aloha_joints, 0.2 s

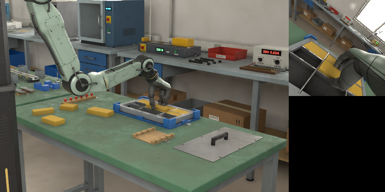R joints -1 16 89 9 -69 -12, 681 55 54, -1 2 -100, 98 21 0, 35, tips 19 28 149, 31 82 150, 8 82 149, -13 52 67. Torso joints 751. Base. Camera -479 -1552 624, 54 80 -26, 83 -56 0
[-0.009, 0.274, 1.550, 0.150, -1.197, -0.201, 0.31, 0.019, 0.028, 0.149, 0.031, 0.082, 0.150, 0.008, 0.082, 0.149, -0.013, 0.052, 0.067, 0.751, 0.000, 0.000, 0.000]

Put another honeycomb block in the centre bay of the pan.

[-0.009, 0.276, 1.554, 0.151, -1.204, -0.201, 0.31, 0.019, 0.028, 0.148, 0.030, 0.083, 0.150, 0.008, 0.083, 0.149, -0.013, 0.052, 0.067, 0.751, 0.000, 0.000, 0.000]
